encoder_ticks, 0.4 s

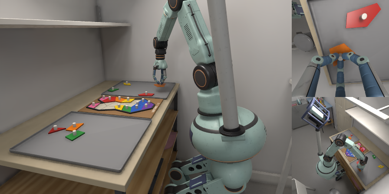R joints 50 13 114 12 46 -21, 266 -324 71, 1 -1 -100, 80 -60 1, 8, tips 0 -12 146, 11 6 146, -10 6 146. Torso joints 154. Base. Camera -13 917 404, 28 -90 -33, -96 -28 -4
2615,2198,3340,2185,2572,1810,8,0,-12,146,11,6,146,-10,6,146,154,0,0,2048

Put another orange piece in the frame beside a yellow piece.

2580,2181,3353,2180,2571,1730,0,0,-1,141,-3,-1,138,5,-3,137,154,0,0,2048
